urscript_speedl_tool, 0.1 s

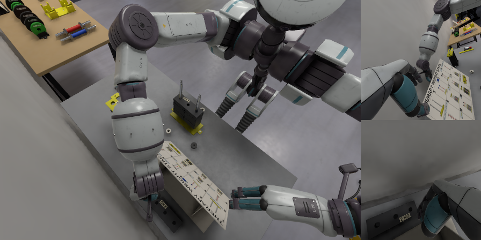R -92 792 70, 43 90 -4, -90 43 7, 0, tips 30 54 100, 26 60 154, 8 54 93. L 205 495 32, -30 95 4, 95 30 -11, 66, tips 22 -15 153, 30 -101 154, 5 -102 155. Base. Camera 881, 3 87 50, 100 -3 0

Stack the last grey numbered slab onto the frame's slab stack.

speedl(in_tool([0.049, 0.017, 0.080, -0.03, -0.28, 0.04]), a=5) # right
rq_move(255) # right
set_thumb([0.000, 0.000, 0.000]) # right
set_index([0.000, 0.000, 0.000]) # right
set_middle([0.000, 0.000, 0.000]) # right
speedl(in_tool([0.000, 0.000, 0.000, 0.00, 0.00, 0.00]), a=5) # left
rq_move(113) # left
set_thumb([0.000, 0.000, 0.000]) # left
set_index([0.000, 0.000, 0.000]) # left
set_middle([0.000, 0.000, 0.000]) # left
set_base([0.000, 0.000, 0.00])
